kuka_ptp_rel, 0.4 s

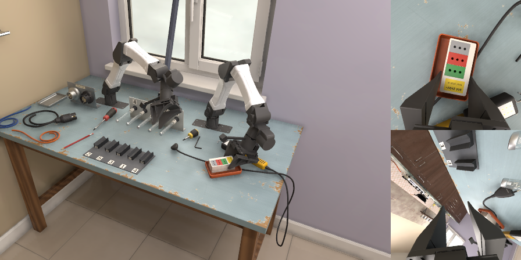R joints 67 35 71 30 124 -33, 374 151 145, 74 32 -59, -66 21 -72, 50. L joints -46 24 102 60 69 79, 363 467 37, 20 -32 -93, -82 -58 2, 61. Camera 1415 703 853, -80 -29 -53, -36 93 3

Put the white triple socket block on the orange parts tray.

L: PTP_REL {A1 -0.52, A2 -2.95, A3 -6.88, A4 9.14, A5 0.03, A6 -0.40}
L: GRIP(70.0)
